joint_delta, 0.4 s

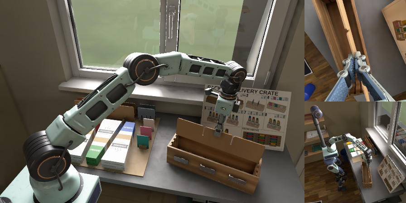R joints 42 55 -21 55 19 75 45, 435 -501 207, 1 4 -100, 96 -26 0, 2. Torso joints 382. Base. Camera -342 -384 846, 82 18 -55, 21 -98 -1

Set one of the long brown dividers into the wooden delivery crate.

R501505501501501493499498 B500500500
